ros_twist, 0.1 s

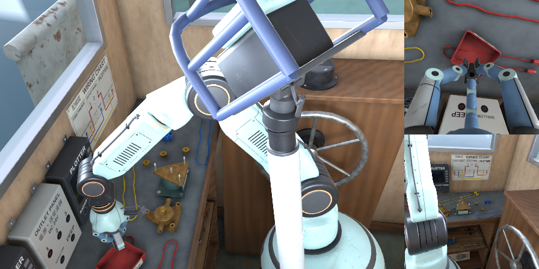R 371 310 116, -1 0 -100, -8 100 0, 15, tips 0 -16 146, 14 8 146, -14 8 146. Base. Camera -201 651 1010, 45 -60 -66, -83 -56 -5

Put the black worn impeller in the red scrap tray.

twist: {linear: {x: -0.002, y: 0.017, z: -0.098}, angular: {x: 0.00, y: -0.01, z: -0.10}}
gripper: {position: 0.001}
thumb: {thumb_x: 0.000, thumb_y: 0.000, thumb_z: 0.000}
index: {index_x: 0.000, index_y: 0.000, index_z: 0.000}
middle: {middle_x: 0.000, middle_y: 0.000, middle_z: 0.000}
cmd_vel: {linear: {x: 0.000, y: 0.000}, angular: {z: 0.00}}
